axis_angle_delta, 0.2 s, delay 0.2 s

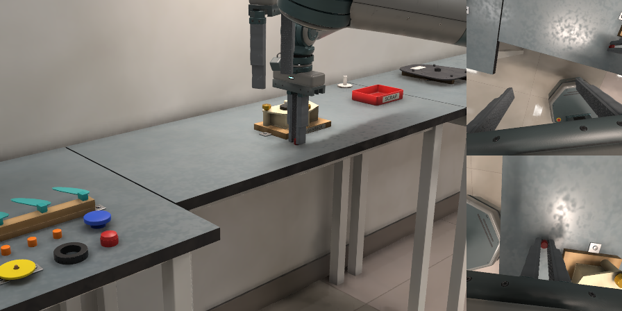R 608 -11 17, 0 0 -100, 92 -40 0, 14. L 559 259 229, 0 0 -100, 0 -100 0, 128. Camera 91 1384 491, 42 -85 -33, -90 -44 -1

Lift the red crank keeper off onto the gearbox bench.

right position: 0.0 0.0 -0.1; rotation: -0.71 0.70 0.06 0.1; gripper: 4.9
left position: 0.0 0.0 0.0; rotation: 0.78 -0.59 0.21 0.1
